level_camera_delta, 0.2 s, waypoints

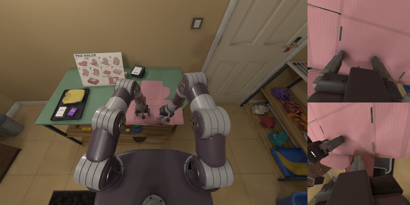R 51 796 414, -42 91 1, 91 42 -4, 0. L -91 854 473, 0 100 6, 100 0 1, 88. Base. Head 0 54. Camera 1609, 0 82 57, 100 0 0

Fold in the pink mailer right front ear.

R520480510500500500500 L499508496499500501499 B500500500 E500498
